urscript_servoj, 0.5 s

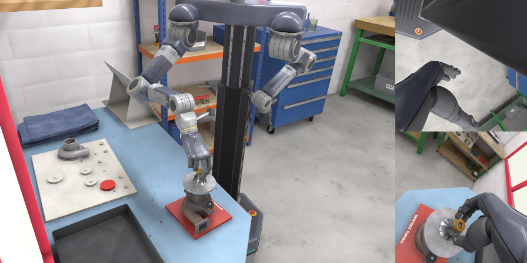R joints 21 52 -72 82 46 -62 4, 529 21 200, 0 -1 -100, 68 73 -1, 27, tips 13 25 124, 24 68 125, 6 68 125, -10 42 59, -22 40 54. L joints -17 -63 -17 120 0 -103 0, -147 185 150, -91 39 -14, -2 29 96, 96, tips 15 12 123, 21 -106 124, 4 -106 125, -13 -107 122, -28 -104 102. Torso joints 675. Base. Camera 1377 268 869, -83 -25 -50, -31 95 3
servoj([0.3626, 0.9030, -1.2520, 1.4275, 0.8030, -1.0893, 0.0776]) # right
rq_move(182) # right
set_thumb([0.013, 0.025, 0.124]) # right
set_index([0.024, 0.068, 0.125]) # right
set_middle([0.006, 0.068, 0.125]) # right
set_ring([-0.010, 0.042, 0.059]) # right
set_little([-0.022, 0.040, 0.054]) # right
servoj([-0.2985, -1.0922, -0.2996, 2.0925, -0.0084, -1.7998, 0.0042]) # left
rq_move(0) # left
set_thumb([0.015, 0.012, 0.123]) # left
set_index([0.021, -0.106, 0.124]) # left
set_middle([0.004, -0.106, 0.125]) # left
set_ring([-0.013, -0.107, 0.122]) # left
set_little([-0.028, -0.104, 0.102]) # left
set_torso([0.675])
set_base([0.000, 0.000, 0.0000])

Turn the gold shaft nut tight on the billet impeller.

servoj([0.3625, 0.9499, -1.2323, 1.3250, 1.0820, -1.0732, -0.3351]) # right
rq_move(181) # right
set_thumb([0.014, 0.025, 0.124]) # right
set_middle([0.006, 0.069, 0.125]) # right
set_ring([-0.010, 0.042, 0.064]) # right
set_little([-0.021, 0.039, 0.059]) # right
set_base([0.000, 0.000, -0.0003])
